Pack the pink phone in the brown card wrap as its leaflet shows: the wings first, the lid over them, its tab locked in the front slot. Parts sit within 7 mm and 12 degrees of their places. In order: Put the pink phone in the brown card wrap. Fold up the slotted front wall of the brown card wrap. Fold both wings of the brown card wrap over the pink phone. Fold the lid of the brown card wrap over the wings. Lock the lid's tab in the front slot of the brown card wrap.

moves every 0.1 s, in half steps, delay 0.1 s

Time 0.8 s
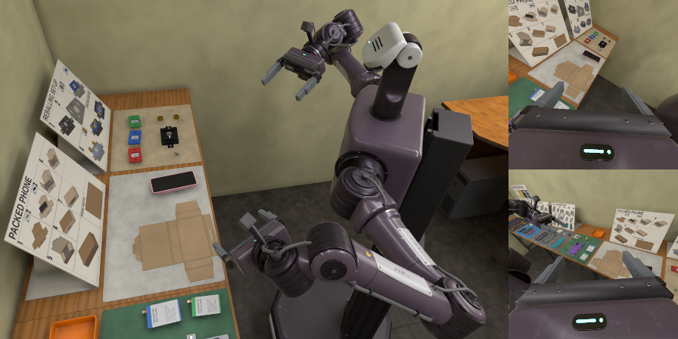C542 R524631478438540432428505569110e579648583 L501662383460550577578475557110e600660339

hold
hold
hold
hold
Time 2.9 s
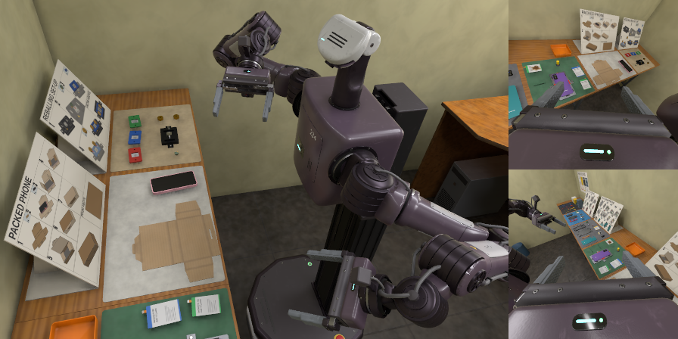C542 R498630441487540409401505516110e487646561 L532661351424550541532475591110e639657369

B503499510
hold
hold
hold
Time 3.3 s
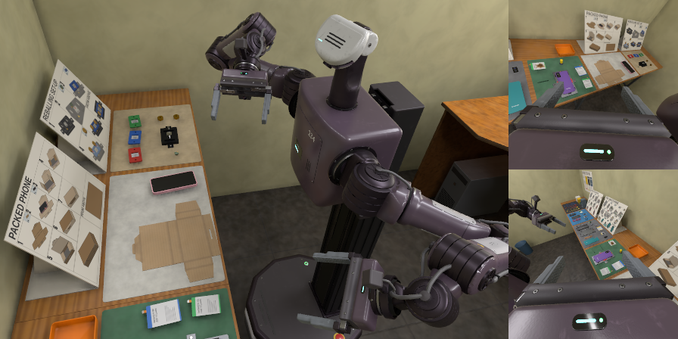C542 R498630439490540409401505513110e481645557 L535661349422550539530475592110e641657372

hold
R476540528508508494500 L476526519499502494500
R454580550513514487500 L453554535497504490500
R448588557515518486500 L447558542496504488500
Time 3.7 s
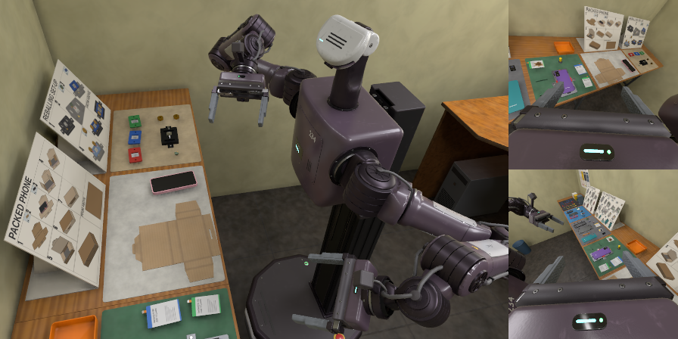C542 R495636443488544411402508517110e483647560 L531665351425552540530474592110e640657371

R451580554516518487500e536534540 L454552539496504488500
R452582551518520487500e504562500 L457556535495504487500e478494462
R448592553521524485500e498572487 L453562535494504483500e469492453
R446598556523528484500e517538512 L450566539492502479500e459484445
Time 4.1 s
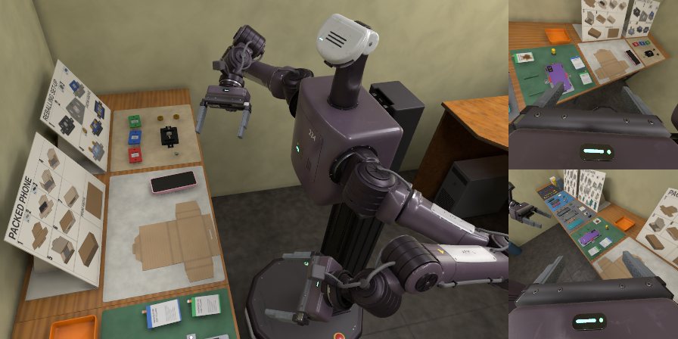C542 R483655455481557420407516533110e490658568 L520678360432561540531474592110e636657364

R445596559526532485500e540488540 L452566542488500477500e452482441
R446596561527536487500e544458547 L456566547486498476500
R448596562525538487500e531462531 L461566547482498473500
R448598562525538487500e518474518 L466570548478496473500
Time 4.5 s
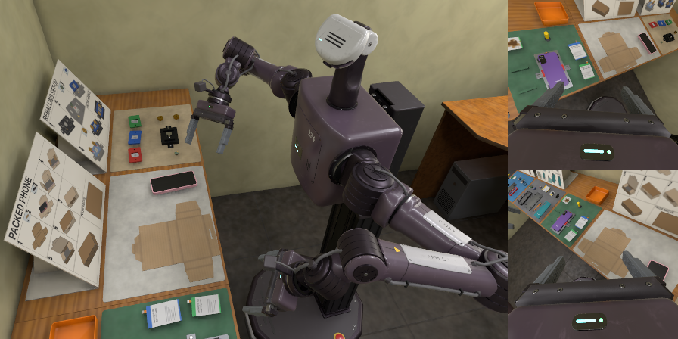C542 R471677467471573438420517558110e498659575 L510693369444576534526477594110e625653352

R446600561525536487500e505484506 L471570553476494474500
R446600561524534490500 L475566557478492478500
R449602564521532492500 L479566560478492482500
R454602564519528493500 L480566564482494487500
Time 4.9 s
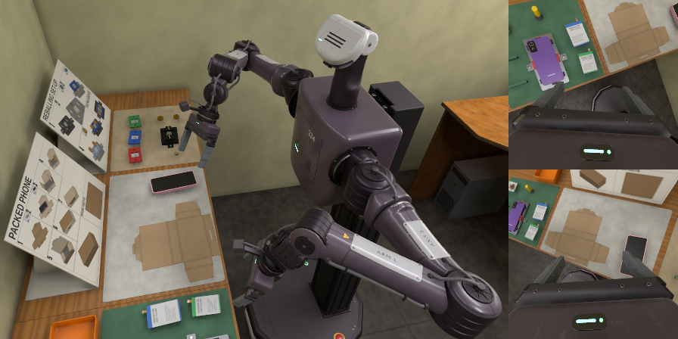C542 R459700481465585461441512580110e500656577 L503709381458589517519490598110e601650337

R454600564517526494500 L480564566487496491500
R455598561515522495500 L477562565489498492500
R455594558513520494500 L475562562493498495500
R458588555511516495500 L476558559496498497500
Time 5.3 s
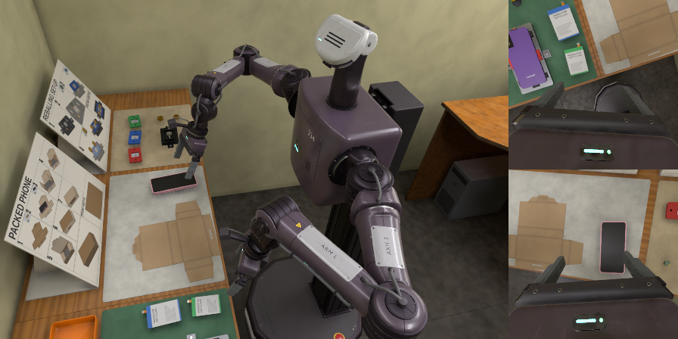C542 R448722495464591479457504590110e501660577 L498723396465593507516499599110e570654333

R464580549509514496500 L478552554498498496500
R477554534505510497500 L485536537
R489522514 L495514516
R499504503 L502502504
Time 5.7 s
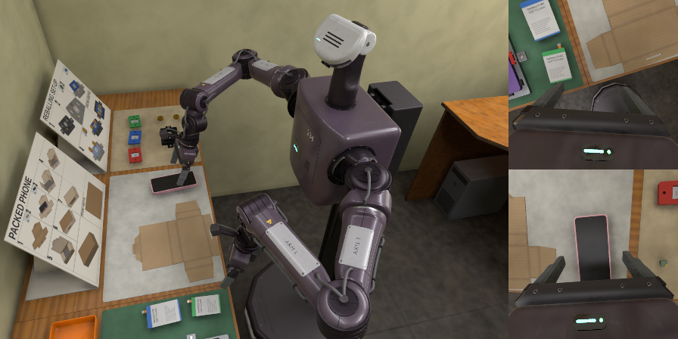C542 R441737504466593487466501594110e502664577 L493734405467594505515500599110e551661337

hold
hold
R502498499
hold
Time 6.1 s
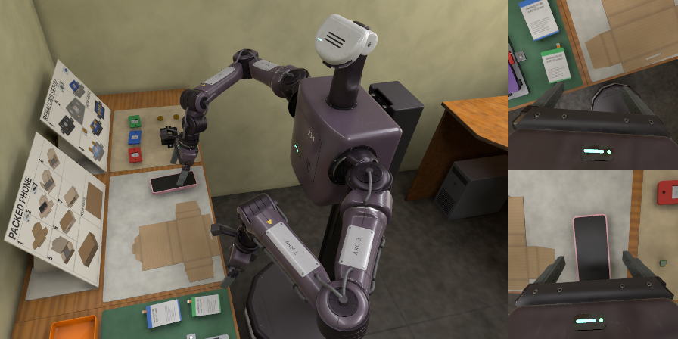C542 R441737504466593487465501594110e502664577 L494734406466594505515500599110e550661337

R501506497
R499518494
R496528491
R492532493
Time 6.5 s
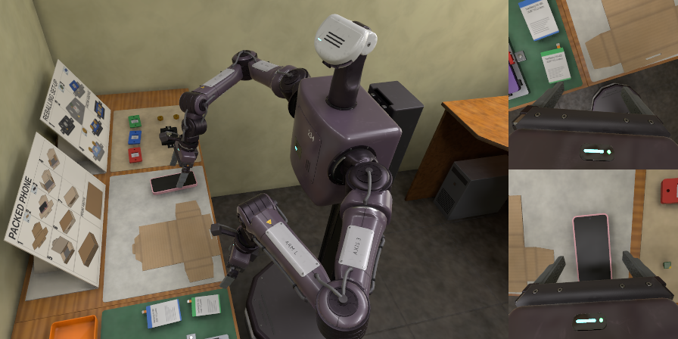C542 R441740504466593487465501594110e502665577 L494734406466594505515500599110e550661337

R490528494
R494524496503500501500
R498514496
R499504498
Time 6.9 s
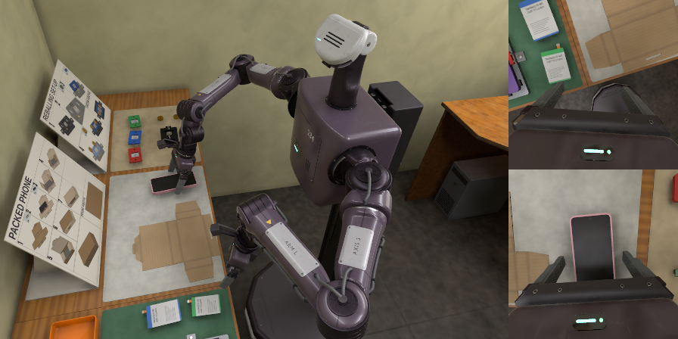C542 R439747502466593488465500594110e500668574 L493734406466594505515500599110e550661337

hold
hold
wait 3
R504496500
hold
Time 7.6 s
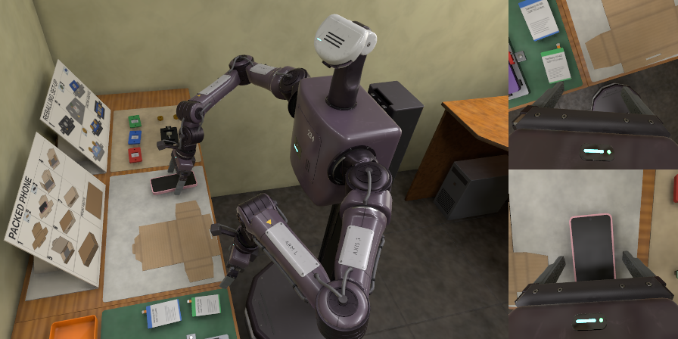C542 R438747502466593488465499594110e499668574 L493734406466594505515500599110e550661337

R502498499
hold
R502498499500500500493
hold
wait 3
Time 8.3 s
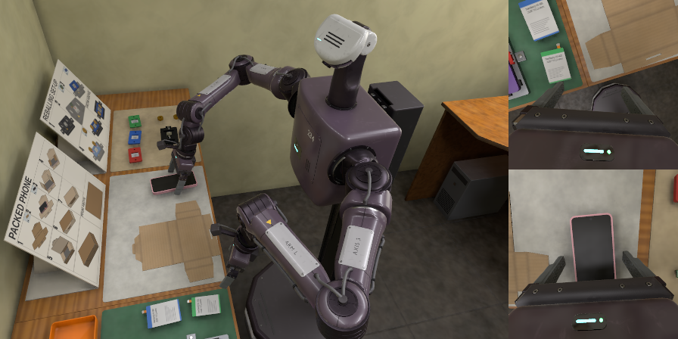C542 R439747502466593488465500594110e499668574 L493734406466594505515500599110e550661337

R503500501500500500493
hold
R503498501500500500493
hold
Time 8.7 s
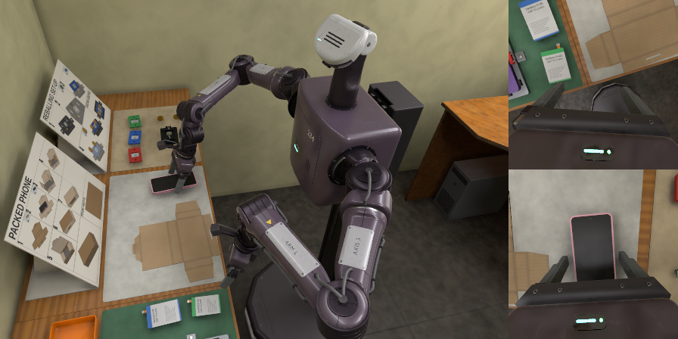C542 R439747502466593488465500594096e499668574 L493734406466594505515500599110e550661337

R500498500500500500493
hold
R502498499498500501493
hold
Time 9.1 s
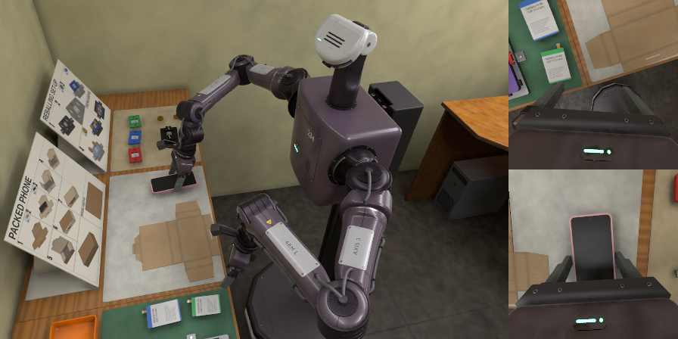C542 R438747502466593488465500594082e499668574 L493734406466594505515500599110e550661337

R504498498500500500493
hold
hold
R503498501500500500504
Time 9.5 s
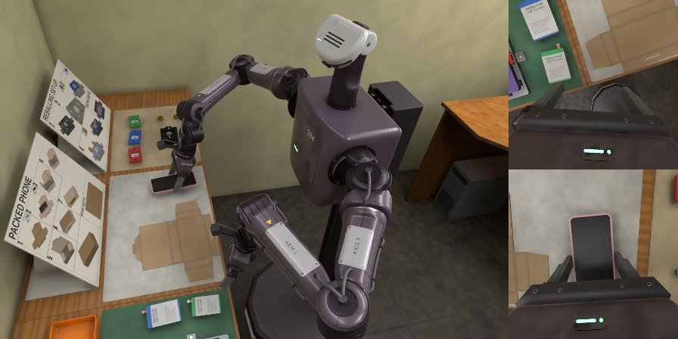C542 R438747502466593488465500594078e500668574 L493734406466594505515500599110e550661337

R503490501
R503476501
R504464491500492500500
R512458479500476500500
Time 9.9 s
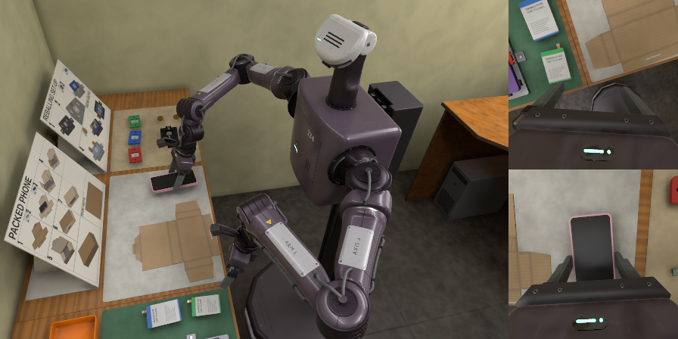C542 R439744502466593487465500594078e500668574 L493734406467594505515500599110e550661337

R518460464500466500500
R520470456500464500500
R524482450500464500500e480500483
R524486445500466500500
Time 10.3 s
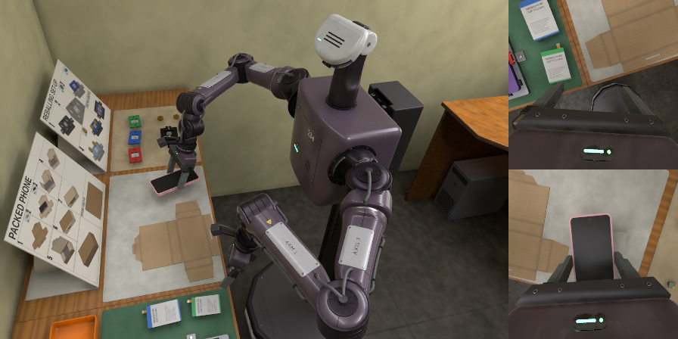C542 R442737494470593479443500582078e498667574 L493734406466594505515500599110e550661337

R526488444498466501500
R528490445498464501500
R526492444500464500500
R526496444500466500500
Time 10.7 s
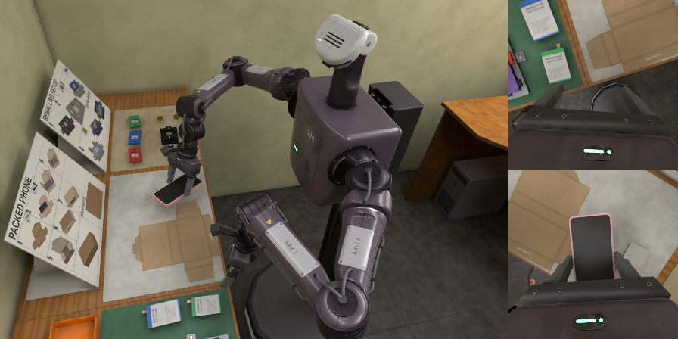C542 R447735482477593472422500563078e494668569 L493734406466594505515500599110e550661337

R526498444500466500500
R528498444500464500500
R527498442498464501500
R528500444498466501500
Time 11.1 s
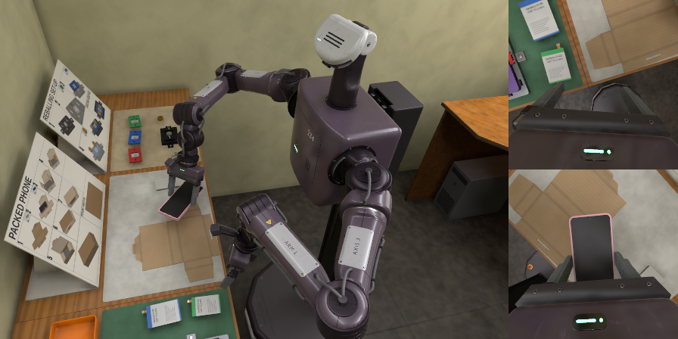C542 R452735469486593467408500540078e488671562 L493734405467594505515500599110e550661337

R527502446500466500500
R525504447500466500500 L503498501
R525506447500466500500
R524508450498464501500
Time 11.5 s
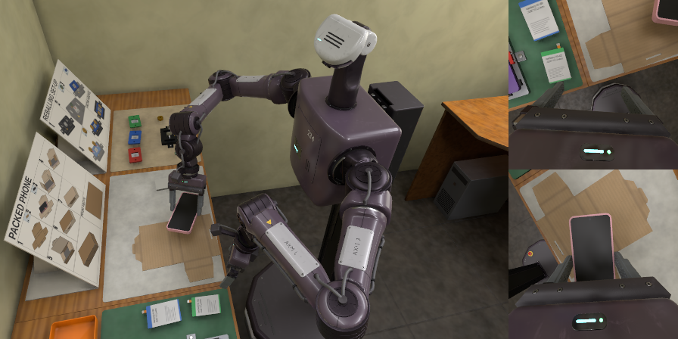C542 R457736456495593464401500514078e482673553 L494734405466594505515500599110e550661337

R523510453498464501500
R523512457500466500500e478496451
R520516463500466500500e478482460
R513518473498466501500e483484466
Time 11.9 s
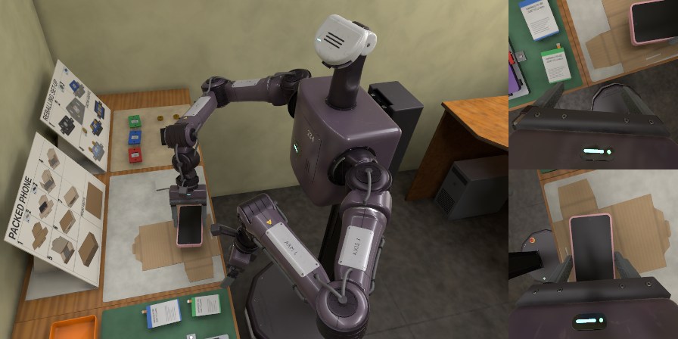C542 R462739446505593464401500487078e477674543 L494734405466594505515500599110e550661337

R508514485498476501500e491498473
R504506496500490500500
R504500503500498500500
hold
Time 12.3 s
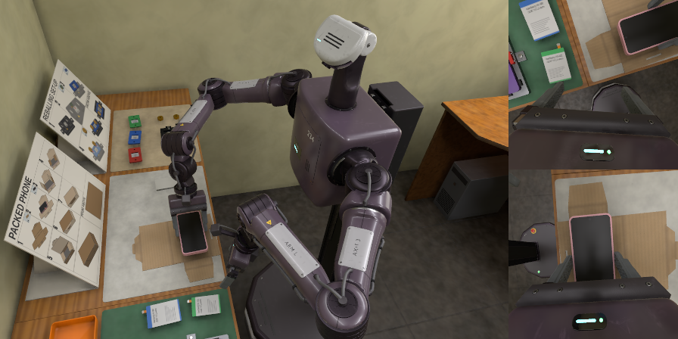C542 R463742443510593465404500472078e475673538 L494734405466594505515500599110e550661337

hold
R501500502
R501506502500498500500
R502512504
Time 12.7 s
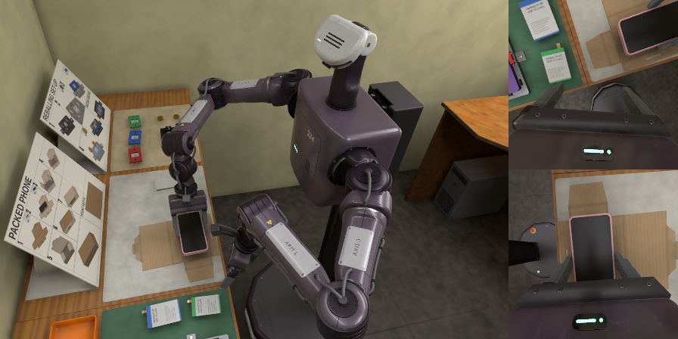C542 R463743443510593465404500472078e475673538 L494733405466594505515500599110e550661337

R504516503
R503518501
R501514502
R501510502
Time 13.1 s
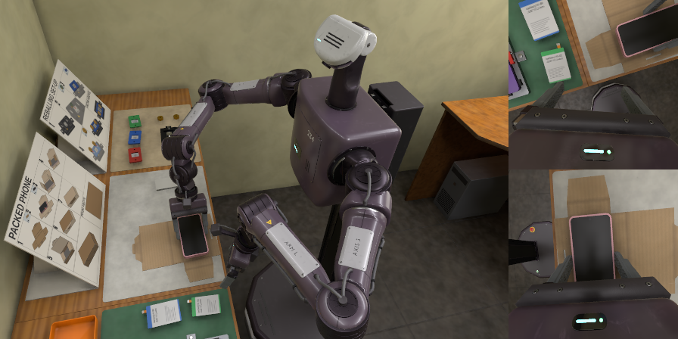C542 R463747443511593465404500471078e475674538 L494733405466594505515500599110e550661337

hold
R503500501
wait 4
R502498504
hold
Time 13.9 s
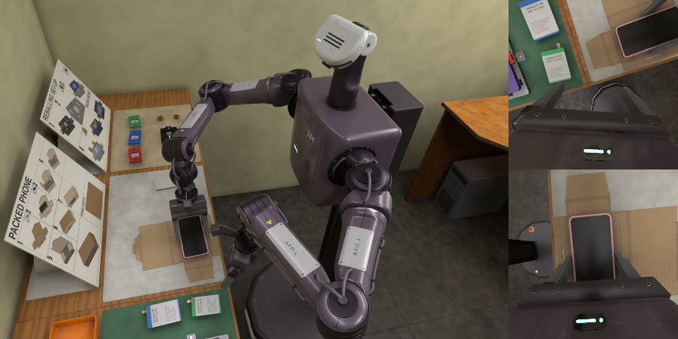C542 R463748443510593465404500471078e476675538 L494733405466594505515500599110e550661337

hold
hold
R503500501500498500532
hold
R501500502500500500500
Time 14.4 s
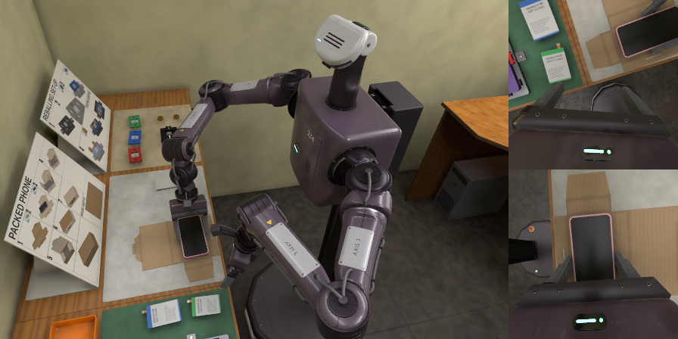C542 R463748443511593465404500471078e476675538 L494733405466594505515500599110e550661337

hold
hold
hold
hold
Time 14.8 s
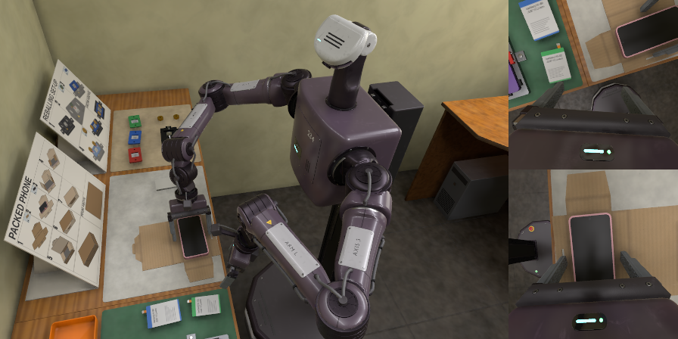C542 R463748443511593465404500471108e476675538 L494734405466594505515500599110e550661337

R503498501
R503488501 L497502521500498496500e460486514
R503470501 L490510556500494487500e401472539
R481466494503500501500 L484514580499492480500e370460566
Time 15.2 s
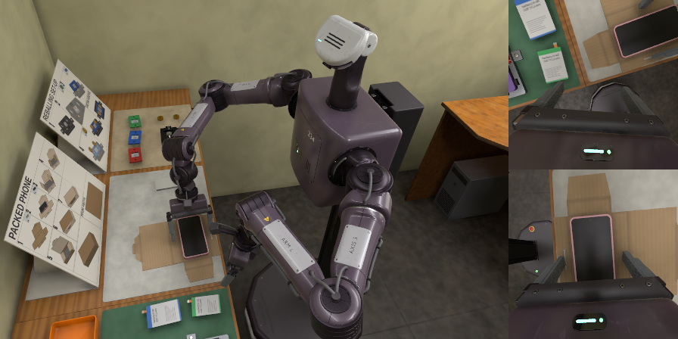C542 R463746443511593465404500471110e476675538 L493734409469595505513499599110e547660338

R445480480505500502500 L482518585498492479500e374452579
R426492468508500503500 L482522581499492476500e389448592
R421498464511502504500 L483526578500490478500e407454596
R425506466511502504500 L481532570501490479500e426478593
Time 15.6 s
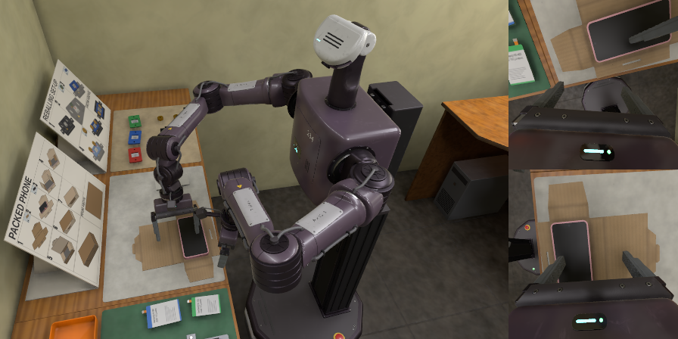C542 R451743438510595470404500471110e472671529 L489739427486599502506499600110e520650356

R427518470509500504500e491468411 L481546561500492478500e441512579
R444530479506500504500e496478426 L485546541501496484500
R472534489e503504456 L490532516504500496500
R496528497e504514482 L493516499505504502500
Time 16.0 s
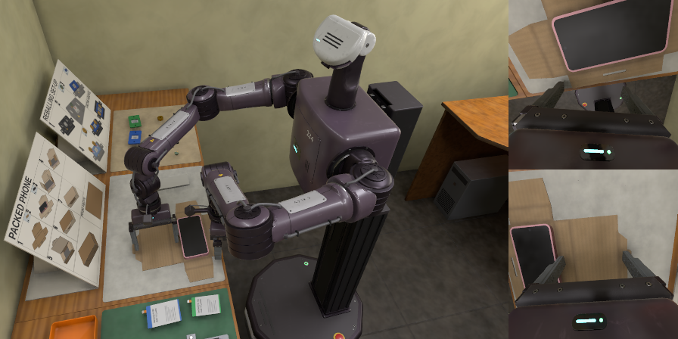C542 R436748433508597475404501472110e470665512 L485749438499600502501498600110e508650373

R505516502 L492506493503510501500
L487502491500510500500
L483500493498506501500
L485496496496502504500
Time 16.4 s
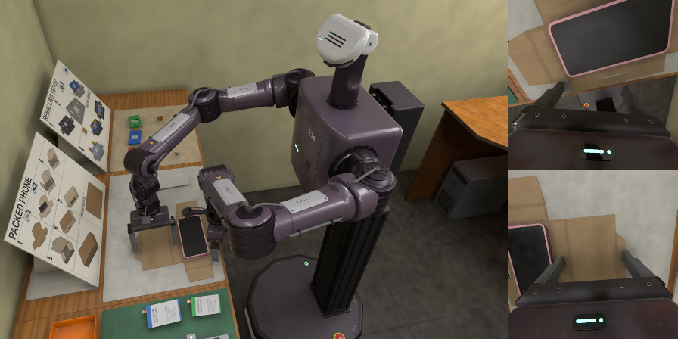C542 R436749433507596475404500472109e470666510 L484749437500600502506498600109e508650373

L485494496493500513500
L486490498490500516500
L486488498489498519500
L487490497489492519500
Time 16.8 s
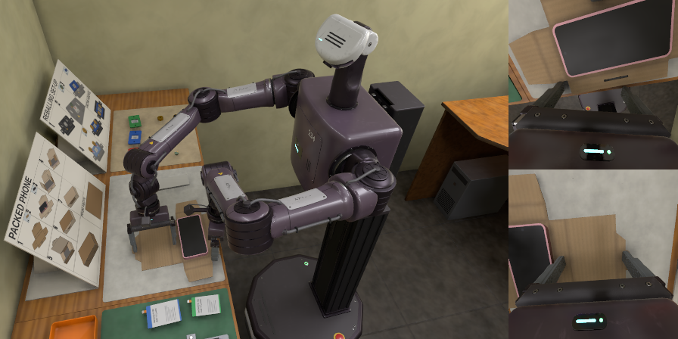C542 R435749432507597475404500472109e470666510 L483749437494600496503504600110e507650376

L490492494495480516500
L497492481499476516500e508514480
L502488459501474520500e521510458
L503488449501480520500e526498453
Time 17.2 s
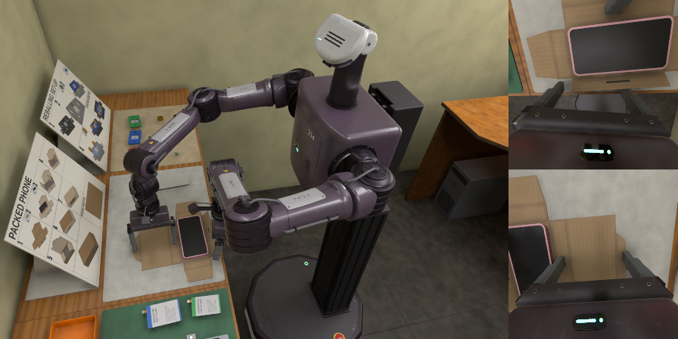C542 R435749432507596474404500472109e470666510 L482747435483598492487506599110e507650376

L498490452501488520500e524490459
L491492464500494518500e518496469
L484496477496498515500e509498487
L482500487496498511500
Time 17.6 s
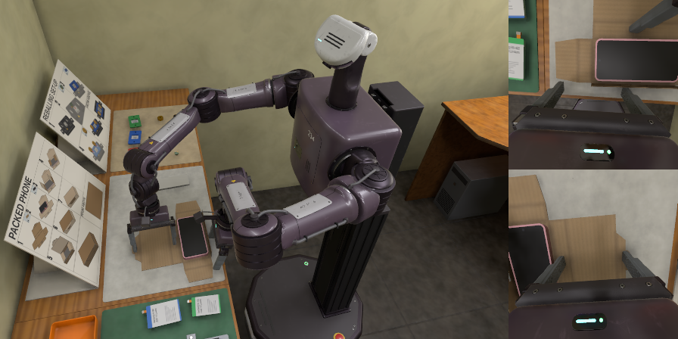C542 R435749432507597475404500472109e470666510 L481746426471595490478503598110e511649367

L488500495
R506504508505498502500 L502500499500506496500
R502484521513498504500e495468489 L520498499505518488500
R499474547517498507500e491448509 L530498494507524483500
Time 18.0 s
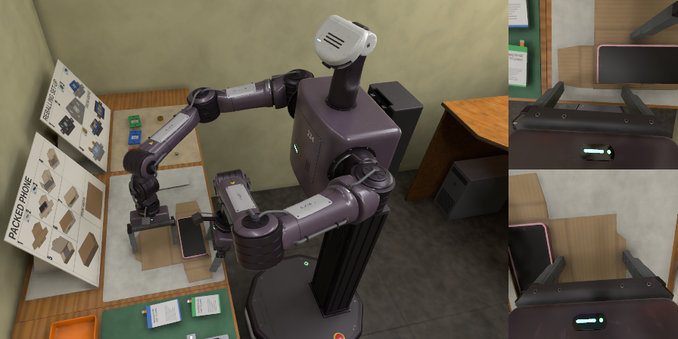C542 R436749433507597478404501472110e470666509 L480746425470595491482504598110e512649367

R501476578514500506500e493454544 L525498487504528482500
R504490601512500505500e495462565 L517498485502528481500
R502498606511500504500e500474567 L511502481500528482500
R500500607511500504500e506486569 L507504479498528483500
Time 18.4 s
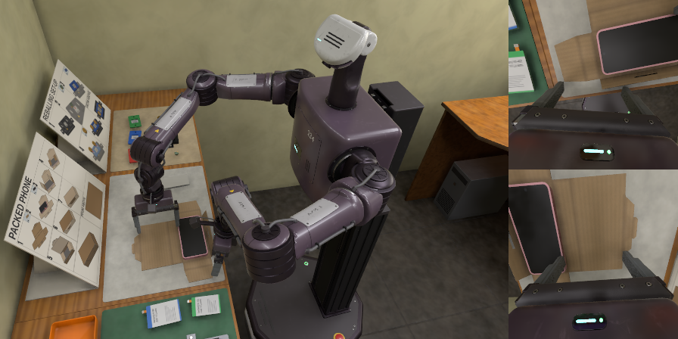C542 R436745451502599489404499472110e469656519 L484746421483598498503502600110e517647360

R500500603511500504500e507486563 L505504479498528483500
R499506601511500504500e509492558 L504508482500528482500
R498514597512500505500 L504510485501526484500
R499514574509500504500 L502508490501520488500
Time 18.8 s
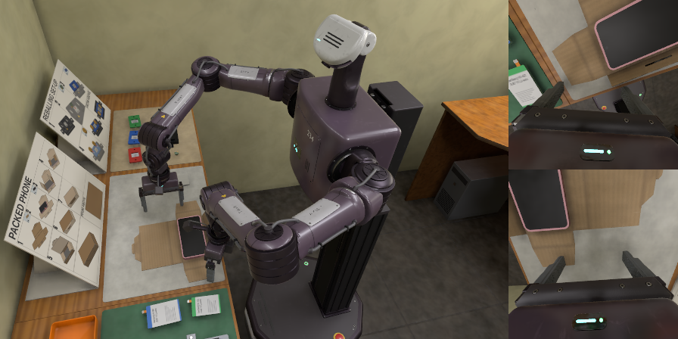C542 R435746474500600497404499472110e471652535 L485747417496600500525501597110e518646358

R502506535 L500502496499510494500
R502500508
L504500498
L504500498
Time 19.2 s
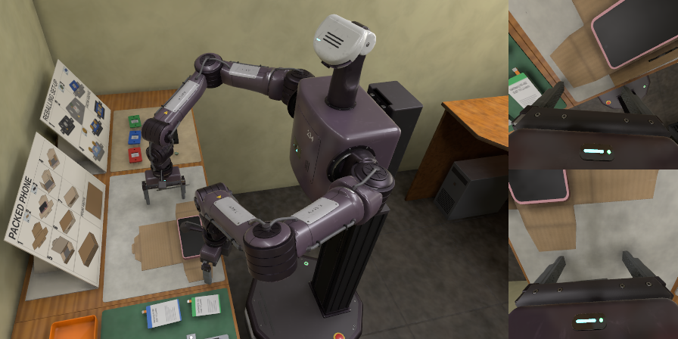C542 R435748481498600499404498472110e473652541 L484748416500600500532500595110e518646359

hold
hold
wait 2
L504498500
hold
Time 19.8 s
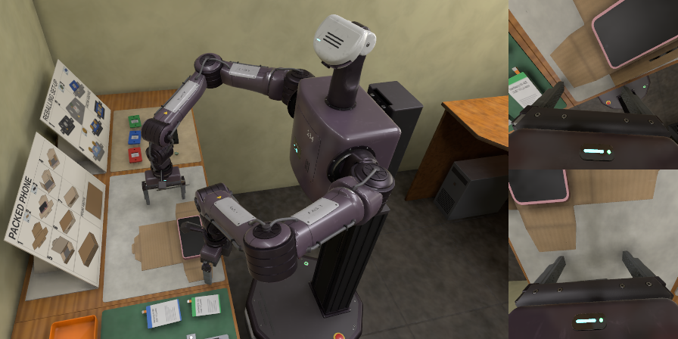C542 R435748481498600499404498472110e473652541 L485748416500600500532500595110e518646359

hold
hold
R505508497500502500500 L497506499500502500500
R510514493500504500500 L496512502500504500500
R510510488 L496510509
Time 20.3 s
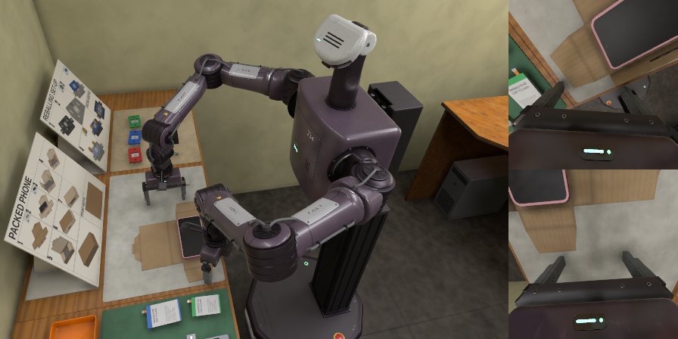C542 R436749481498600499404498473110e473653540 L484749416500600500533500595110e518646359

R508500485 L496502515
R508492485 L497490513
R504486491 L500484504
R502492499 L504492496
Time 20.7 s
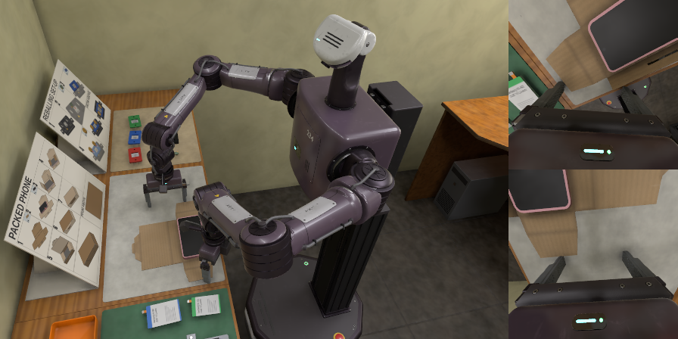C542 R437749479499600501404499473110e472653539 L484749418500600499532501595110e516647361

R500506509 L505506488
R502508504495502498500 L503508496505502502500
R504500489492500497500 L498498510511500504500
R505492488485500496500 L497484513519494506500
